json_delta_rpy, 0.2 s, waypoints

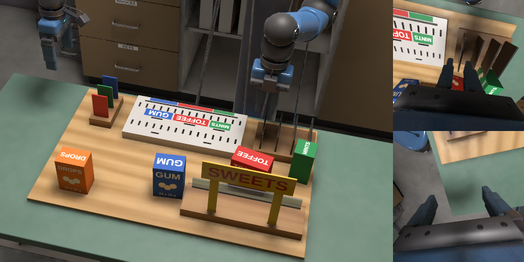R 540 -340 155, 0 0 -100, 96 28 0, 94. L 423 212 141, 7 0 -100, -28 96 -2, 24. Base. Camera 1453 538 1078, -64 -32 -70, -49 87 5

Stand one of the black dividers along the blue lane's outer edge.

{"right": {"position": {"x": 1.0, "y": 0.9, "z": -0.2}}, "left": {"position": {"x": -1.7, "y": 5.8, "z": -13.3}, "rotation": {"roll": -0.2, "pitch": 2.5, "yaw": 0.5}}, "base": {"forward": 0.1, "left": 0.1, "turn_left": 0.0}}
